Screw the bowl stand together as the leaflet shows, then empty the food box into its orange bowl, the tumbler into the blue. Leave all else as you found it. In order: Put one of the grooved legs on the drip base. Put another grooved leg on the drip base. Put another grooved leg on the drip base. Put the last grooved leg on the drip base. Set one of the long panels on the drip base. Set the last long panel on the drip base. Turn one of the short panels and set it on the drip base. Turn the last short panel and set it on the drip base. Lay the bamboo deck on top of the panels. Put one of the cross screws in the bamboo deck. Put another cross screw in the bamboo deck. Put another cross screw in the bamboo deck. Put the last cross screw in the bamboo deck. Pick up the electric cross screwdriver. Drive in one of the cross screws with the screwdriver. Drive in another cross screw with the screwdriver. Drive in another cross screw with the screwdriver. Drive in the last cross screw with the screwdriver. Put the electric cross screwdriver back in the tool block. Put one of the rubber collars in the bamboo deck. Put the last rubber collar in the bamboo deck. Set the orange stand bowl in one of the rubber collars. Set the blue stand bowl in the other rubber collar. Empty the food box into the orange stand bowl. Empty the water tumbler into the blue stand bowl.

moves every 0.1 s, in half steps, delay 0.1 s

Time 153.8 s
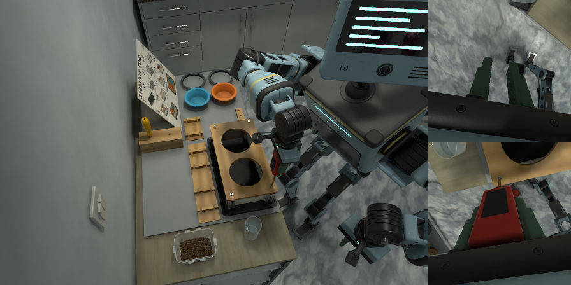C554 R550681362502600500482501598042e526640435 L593700304500600499448500586021e668656285

R500500500
R500502500
hold
R500500500
R501500502
hold
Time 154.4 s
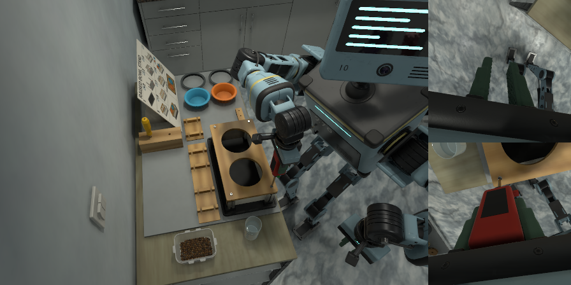C554 R550682362502600499482501598042e526640435 L593700304500600499448500586021e668656285

R500500500
hold
hold
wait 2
R500500500
R500502500
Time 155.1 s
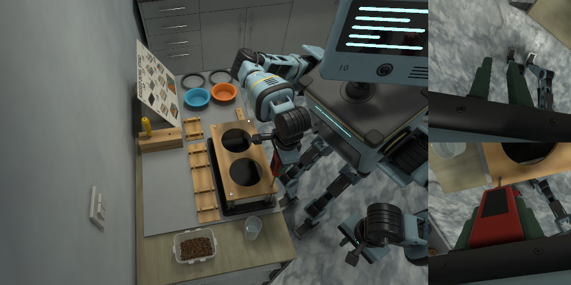C554 R550682362502600499482501598042e526641435 L593700304500600499448500586021e668656285

hold
hold
hold
R500502500
R500506500
R501508502
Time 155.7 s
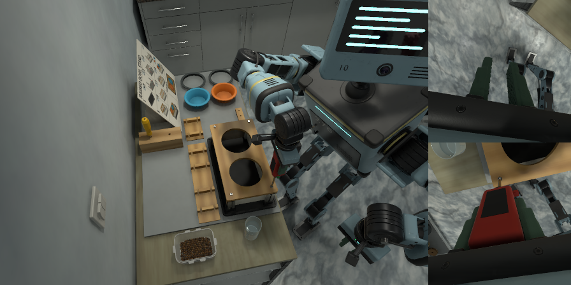C554 R550683362502600499482501598042e526641435 L593700304500600499448500586021e668656285

R502508499
R502510499
R500512500
R500512500
hold
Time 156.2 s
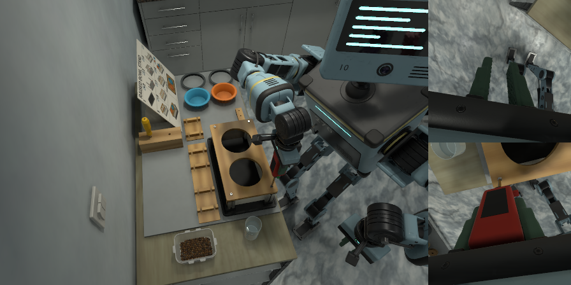C554 R550683362502600499482501598042e525641436 L593700304500600499448500586021e668656285

hold
hold
R502512499
hold
R500512500
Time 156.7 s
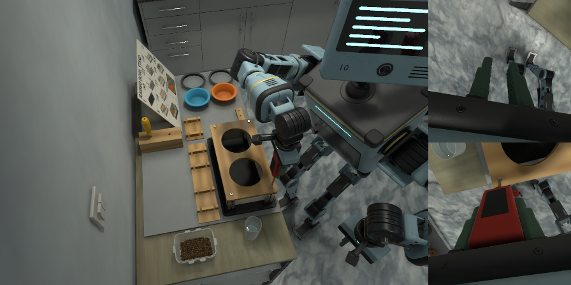C554 R550684362502600499482501598042e525641435 L593700304500600499448500586021e668656285

hold
R500512500
hold
hold
R502512499
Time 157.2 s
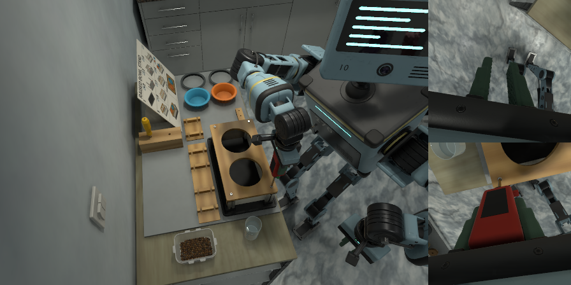C554 R550684362502600499482501598042e525641436 L593700304500600499448500586021e668656285

hold
R500512500
hold
R500512500
hold
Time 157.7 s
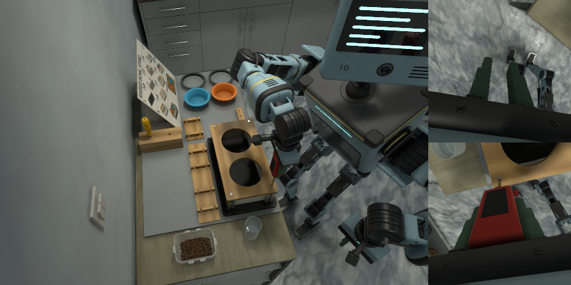C554 R550684362502600499482501598042e525641436 L593700304500600499448500586021e668656285

R502512499
hold
hold
R500514500
hold
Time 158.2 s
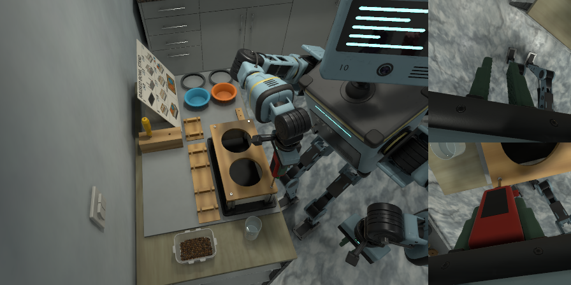C554 R550684362501600499482501598042e525641435 L593700304500600499448500586021e668656285

hold
hold
hold
hold
hold
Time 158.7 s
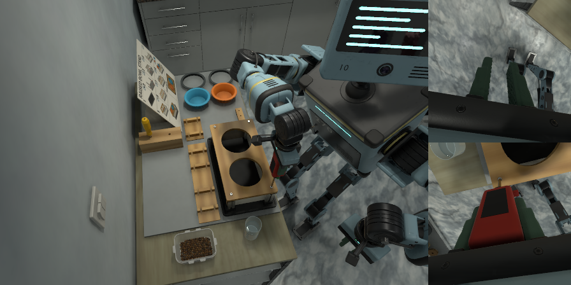C554 R550685362502600499482501598042e525642436 L593700304500600499448500586021e668656285

hold
R502512499
hold
R500512500
hold
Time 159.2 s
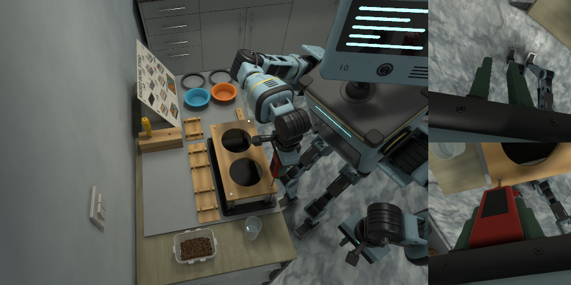C554 R550685362501600499482501598042e525642436 L593700304500600499448500586021e668656285

hold
hold
hold
hold
hold
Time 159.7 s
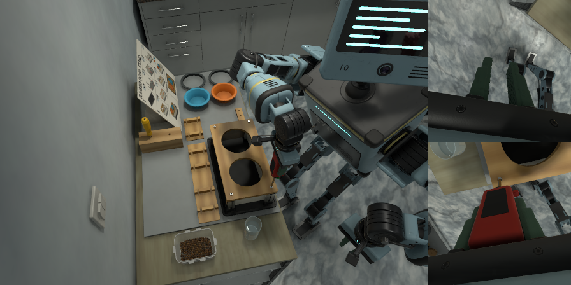C554 R550685362501600499481501598042e525642436 L593700304500600499448500586021e668656285

hold
R499514498
hold
hold
R499508498502500499500
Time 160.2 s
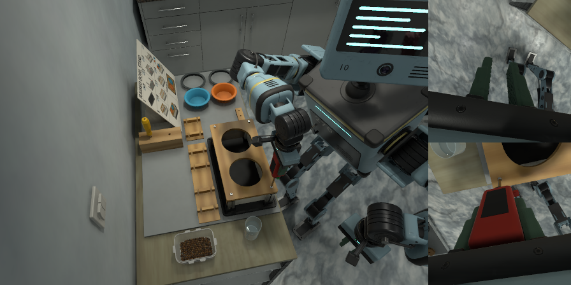C554 R550685362501600499480501598042e525642435 L593700304500600499448500586021e668656285

R499504498502494499500
R500500500500492500500
R500496500500492500500
R500488500
R502484499500498500500
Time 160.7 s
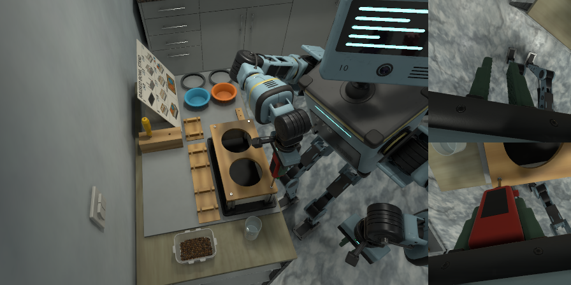C554 R550684362502600500474501597042e525642435 L593700304500600499448500586021e668656285

R502488499
hold
hold
hold
R499476504
R498456513
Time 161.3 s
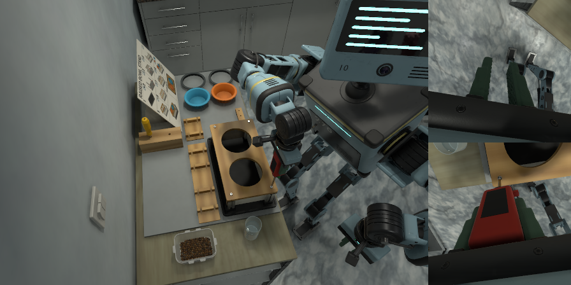C554 R551683362501600500474501597042e526641435 L593700304500600499448500586021e668656285

R492450543
R486460575500502500500
R480474598499504498500e466488591
R478490605499504498500e467498597
R477498608e470506600
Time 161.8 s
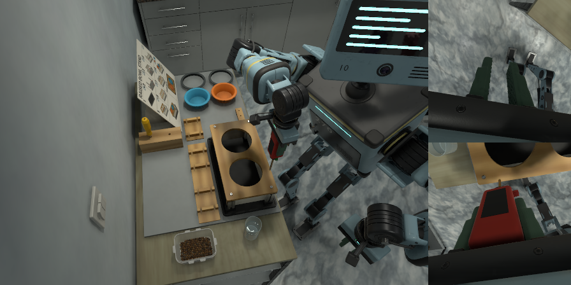C554 R548673376502600499475501597042e522637448 L593700304500600499448500586021e668656285

R479500609502502499500e476510604
R481496609502504499500e483512602
R480496611e489516606
R478498610502504499500e496520608
R478498610500504500500e503524609
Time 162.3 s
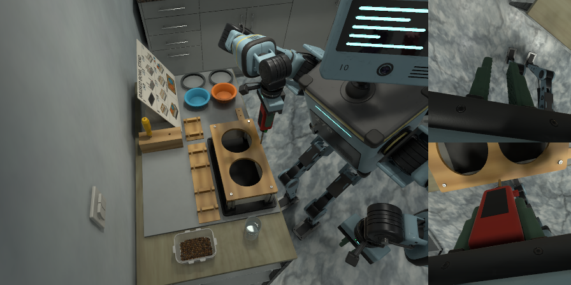C554 R542672405502600499478502598042e516640476 L593700304500600500448500586021e668656285

R479498609e510528605
R479500609502504499500e516532605
R481516600502504499500e520540597
R483530583e521542584
R490540550
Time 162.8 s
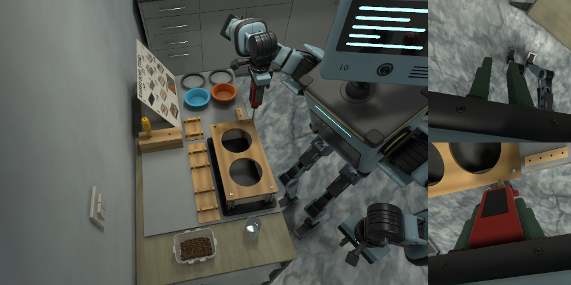C554 R536675436502600498481502598042e520651509 L593700304500600499448500586021e668656285

R497540520502502499500
R499524503
R500506500
hold
hold
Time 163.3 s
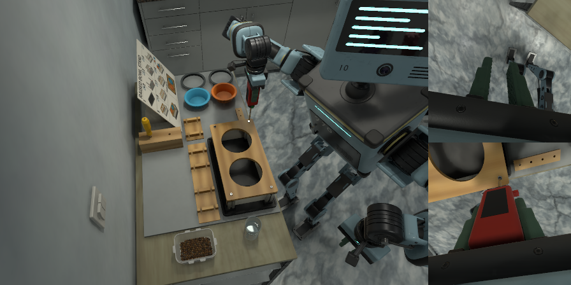C554 R535681441502600499482501598042e521655513 L593700303500600499448500586021e668656285

R500498500
R499500498
hold
R500500500501498502500
R500500500
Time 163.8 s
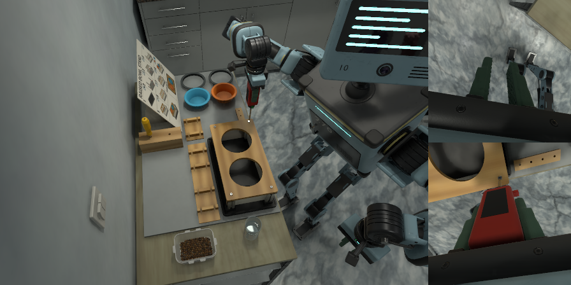C554 R535682441502600499482501598042e521655513 L593700304500600499448500586021e668656285

R500500500500500500500
R500502500
hold
hold
R502500499
hold
